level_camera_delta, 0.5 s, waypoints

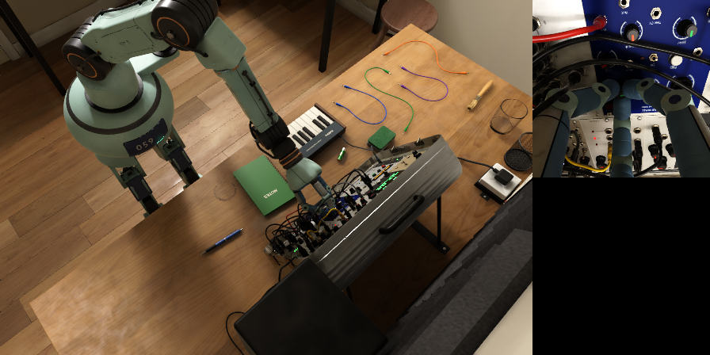R 136 948 447, 58 50 -64, 80 -49 34, 5, tips 0 -11 147, 9 5 147, -9 6 147. Base. Camera 1099, -2 87 50, 100 3 0

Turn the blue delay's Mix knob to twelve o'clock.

R500501501499500501517t500491500i507505500m493503500 B500500500
